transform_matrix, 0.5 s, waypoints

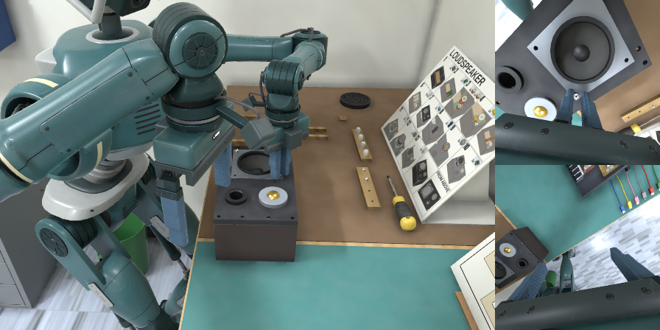R 381 -313 309, 0 0 -100, 0 -100 0, 110. L 376 33 130, 1 0 -100, 51 86 0, 14. Base. Camera 591 -676 656, -31 76 -57, 93 38 0
right matrix: 1.000 0.000 -0.001 0.381 0.000 -1.000 0.004 -0.313 -0.001 -0.004 -1.000 0.309; gripper: 0.110
left matrix: -0.862 0.506 0.011 0.376 0.506 0.862 -0.003 0.033 -0.011 0.003 -1.000 0.130; gripper: 0.014
base: 0.000 0.000 0.000

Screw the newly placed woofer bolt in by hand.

right matrix: 1.000 0.000 -0.002 0.382 0.000 -1.000 0.004 -0.313 -0.002 -0.004 -1.000 0.309
left matrix: -0.843 -0.538 0.010 0.376 -0.538 0.843 -0.002 0.033 -0.007 -0.007 -1.000 0.130
